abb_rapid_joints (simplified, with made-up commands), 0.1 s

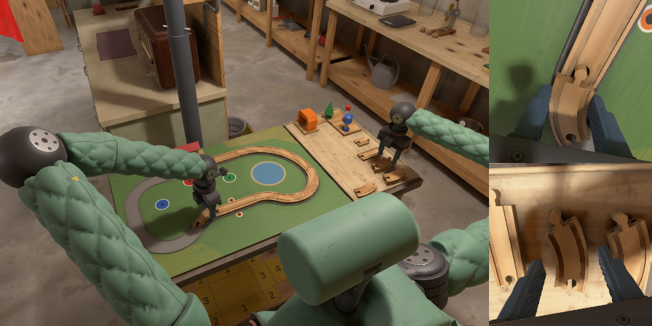R joints 66 94 -63 114 92 -92 -82, 558 -653 60, 0 0 -100, -98 -20 0, 56. L joints 134 25 -140 123 115 -50 172, 619 85 42, 0 1 -100, -98 -19 0, 40. Torso joints 446. Base. Camera -121 265 965, 67 -29 -68, -41 -91 -2
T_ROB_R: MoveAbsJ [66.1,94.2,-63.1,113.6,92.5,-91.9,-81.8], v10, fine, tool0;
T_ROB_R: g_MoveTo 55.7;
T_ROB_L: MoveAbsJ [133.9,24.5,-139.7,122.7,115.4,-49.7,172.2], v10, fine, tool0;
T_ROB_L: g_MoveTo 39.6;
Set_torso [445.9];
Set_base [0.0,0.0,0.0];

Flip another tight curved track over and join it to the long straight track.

T_ROB_R: MoveAbsJ [66.1,94.1,-63.1,113.5,92.5,-92.0,-81.8], v30, fine, tool0;
T_ROB_L: MoveAbsJ [133.4,23.2,-141.2,122.7,114.8,-47.5,172.6], v80, fine, tool0;
T_ROB_L: g_MoveTo 24.5;
